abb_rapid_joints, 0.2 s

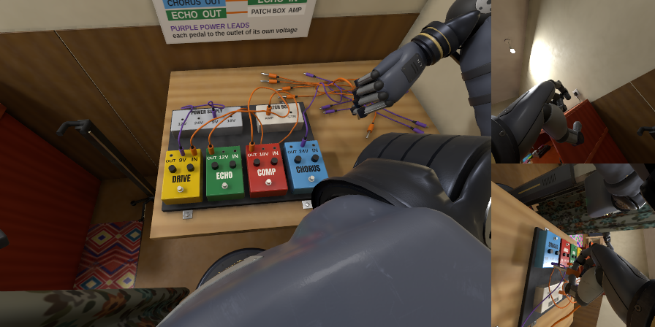R joints -44 52 73 117 128 -108 -115, 253 -427 181, 53 27 -80, -42 91 2, 2, tips 18 34 106, 19 57 108, 6 45 62, -10 43 55, -22 42 50. L joints -5 42 1 139 -10 -41 49, 522 285 227, 86 0 -51, -51 0 -86, 33, tips 16 -14 110, 15 -80 110, 6 -43 74, -10 -40 66, -21 -39 60. Torso joints 655. Base. Head -35 60. Camera 104 -38 529, 40 -28 -87, -58 -82 0
T_ROB_R: MoveAbsJ [-43.9,51.7,72.7,116.9,127.9,-107.6,-115.2], vmax, fine, tool0;
T_ROB_R: g_MoveTo 1.9;
T_ROB_R: Set_thumb [18.4,34.2,106.2];
T_ROB_R: Set_index [18.9,56.8,108.0];
T_ROB_R: Set_middle [6.1,45.3,62.4];
T_ROB_R: Set_ring [-10.1,43.0,55.4];
T_ROB_R: Set_little [-22.0,42.1,50.4];
T_ROB_L: MoveAbsJ [-4.9,41.6,0.9,138.9,-10.3,-40.7,49.1], vmax, fine, tool0;
T_ROB_L: g_MoveTo 33.1;
T_ROB_L: Set_thumb [15.7,-13.8,109.6];
T_ROB_L: Set_index [15.3,-80.5,110.0];
T_ROB_L: Set_middle [6.4,-43.3,73.8];
T_ROB_L: Set_ring [-9.8,-39.9,65.7];
T_ROB_L: Set_little [-21.5,-38.8,59.6];
Set_torso [654.9];
Set_base [0.0,0.0,0.0];
Set_head [-35.2,60.5];

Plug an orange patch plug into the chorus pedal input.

T_ROB_R: MoveAbsJ [-41.9,50.4,69.5,117.3,130.7,-106.8,-122.3], vmax, fine, tool0;
T_ROB_R: g_MoveTo 0.0;
T_ROB_R: Set_thumb [19.8,43.4,101.2];
T_ROB_R: Set_index [20.5,47.5,102.8];
T_ROB_R: Set_middle [6.2,45.4,62.4];
T_ROB_R: Set_ring [-10.2,43.1,54.9];
T_ROB_R: Set_little [-21.6,42.1,50.4];
T_ROB_L: MoveAbsJ [-5.1,41.5,0.9,138.8,-10.5,-40.4,49.1], vmax, fine, tool0;
T_ROB_L: g_MoveTo 33.0;
T_ROB_L: Set_thumb [15.7,-13.8,109.7];
T_ROB_L: Set_index [15.2,-80.6,110.0];
T_ROB_L: Set_middle [6.4,-43.3,74.0];
T_ROB_L: Set_ring [-9.8,-40.0,65.0];
T_ROB_L: Set_little [-21.4,-38.7,59.8];
Set_torso [655.9];
